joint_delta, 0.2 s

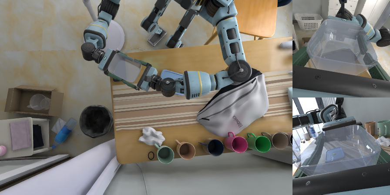R joints 83 -1 -25 67 107 -77 111, 581 88 892, -22 98 5, 98 22 0, 103. L joints 125 56 -98 101 -22 33 -78, 573 118 892, 19 -94 -30, -98 -20 0, 110. Torso joints 265. Camera 732 340 1861, -11 -8 -99, -63 78 0

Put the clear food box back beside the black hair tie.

R500500500500500500500490 L500499500500499497501500
